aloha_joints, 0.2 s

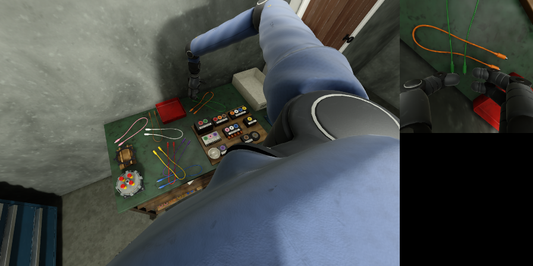R joints 87 51 -123 75 -54 6 -2, 795 -569 899, 0 0 -100, -49 87 0, 22, tips 0 -24 157, 15 20 159, -15 20 159. Torso joints 942. Base. Head -39 58. Camera 111 -54 1742, 41 -33 -85, -63 -77 0
[1.511, 0.891, -2.150, 1.311, -0.949, 0.106, -0.041, 0.14, 0.000, -0.024, 0.157, 0.015, 0.020, 0.159, -0.015, 0.020, 0.159, 0.942, 0.000, 0.000, 0.000, -0.688, 1.012]

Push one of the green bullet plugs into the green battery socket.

[1.500, 0.893, -2.151, 1.301, -0.937, 0.101, -0.047, 0.11, 0.000, -0.022, 0.157, 0.015, 0.019, 0.159, -0.015, 0.019, 0.159, 0.942, 0.000, 0.000, 0.000, -0.686, 1.012]
